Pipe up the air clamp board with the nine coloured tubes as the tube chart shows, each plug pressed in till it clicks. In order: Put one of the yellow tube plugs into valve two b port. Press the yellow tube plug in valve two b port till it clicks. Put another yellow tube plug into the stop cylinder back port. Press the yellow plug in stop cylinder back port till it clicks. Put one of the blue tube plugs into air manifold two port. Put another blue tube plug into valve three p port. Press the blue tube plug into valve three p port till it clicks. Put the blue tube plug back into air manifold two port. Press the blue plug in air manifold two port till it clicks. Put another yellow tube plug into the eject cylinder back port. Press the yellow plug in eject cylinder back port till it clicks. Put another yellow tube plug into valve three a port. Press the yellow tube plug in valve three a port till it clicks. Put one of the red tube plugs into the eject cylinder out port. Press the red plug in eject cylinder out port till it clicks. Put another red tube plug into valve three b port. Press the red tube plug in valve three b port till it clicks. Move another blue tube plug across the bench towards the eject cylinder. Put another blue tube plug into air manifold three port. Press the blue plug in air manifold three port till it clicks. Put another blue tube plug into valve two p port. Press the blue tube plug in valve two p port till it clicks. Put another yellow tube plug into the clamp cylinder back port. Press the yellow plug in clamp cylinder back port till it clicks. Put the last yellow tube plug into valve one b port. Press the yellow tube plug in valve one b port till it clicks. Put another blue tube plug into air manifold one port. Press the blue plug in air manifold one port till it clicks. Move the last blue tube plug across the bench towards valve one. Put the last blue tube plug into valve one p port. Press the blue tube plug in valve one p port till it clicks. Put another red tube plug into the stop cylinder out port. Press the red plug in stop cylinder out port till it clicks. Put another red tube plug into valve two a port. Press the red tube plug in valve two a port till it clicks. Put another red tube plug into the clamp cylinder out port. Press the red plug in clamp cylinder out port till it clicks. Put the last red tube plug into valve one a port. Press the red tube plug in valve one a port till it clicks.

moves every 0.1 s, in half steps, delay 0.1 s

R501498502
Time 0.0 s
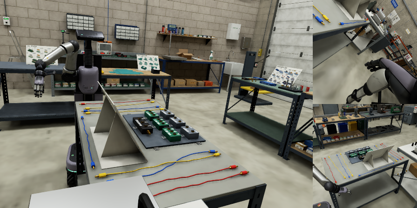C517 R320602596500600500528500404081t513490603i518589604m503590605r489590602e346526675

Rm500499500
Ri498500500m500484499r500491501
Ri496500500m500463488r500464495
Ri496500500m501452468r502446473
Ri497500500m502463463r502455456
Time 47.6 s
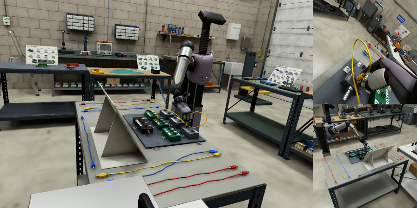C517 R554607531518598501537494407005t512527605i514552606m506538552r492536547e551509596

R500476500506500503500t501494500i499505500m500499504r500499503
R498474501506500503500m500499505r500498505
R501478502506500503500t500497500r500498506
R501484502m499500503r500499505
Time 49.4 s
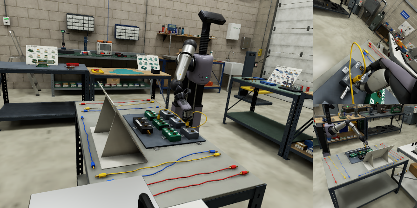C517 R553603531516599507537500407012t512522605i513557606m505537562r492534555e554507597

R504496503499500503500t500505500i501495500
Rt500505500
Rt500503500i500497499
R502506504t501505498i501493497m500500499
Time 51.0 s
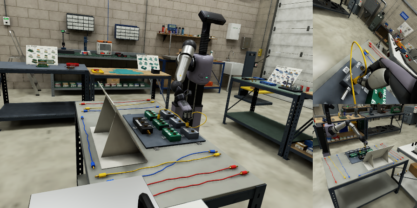C517 R554604531515599505538499407000t512531604i514546605m505537557r492534551e553508597

Ri500497499m500500501r500501500
Rm500500502r500500502
Ri500497500m500500503
R500502504t500501500i500498500m500500502
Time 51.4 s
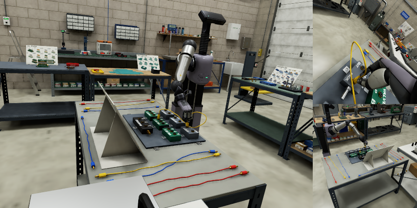C517 R554604531515599506537500407000t512531604i514547605m505537557r492535551e554507597

R501500502t501497500i500503500m500500502r500499502
R503500501499500503500t500493500i499507499m500500502r500499503
Rt500492500i499509499r500499504
R495488498t500494500i499509500m500500502
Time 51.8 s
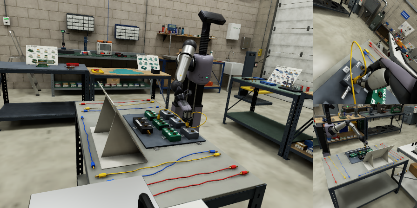C517 R554604531514599506537500407004t513527604i513550605m505537560r492534554e554507597

R481468494i499505500m500500502r500500501
R468444490499510503500i500501500
R463420490500526504500
R467412506499548507500m500500501
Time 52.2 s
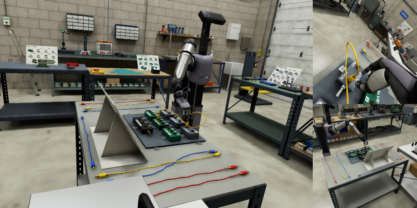C517 R550599530513599505535500406011t512523604i512557605m505537562r492533555e554506598

R474418532497566511500e549422558
R476440558499578514500e560424566
R478462578501584515500e569438565
R477480585504586516500e571454557
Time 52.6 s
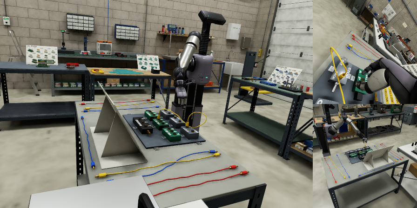C517 R545586535508600500498500400011t513523604i513556605m505537562r492533555e561494606

R477490585504586516500e524454553
R479494584507584517500e481456546
R481498583508582516500e462464536
R481500583512582514500e469476523
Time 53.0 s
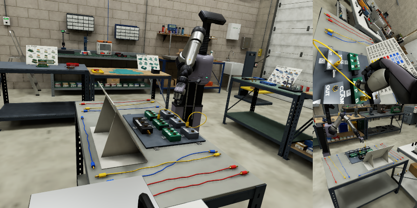C517 R541584548499600500449500414011t513523604i513556605m505537562r492533555e568486615

R481500583516584512500
R481500580518584513500
R481500580519584510500
R480500581521584509500e488506490
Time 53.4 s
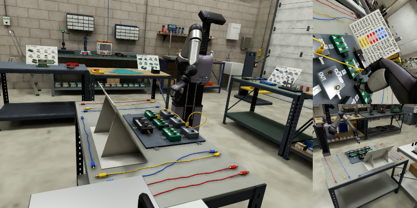C517 R537584562495599510415500448011t513523604i513556605m505537562r492533555e564483619

R476500583522584507500e479508486
R475500586523584506500e473508483
R473500589524584503500
R472500592527584499500
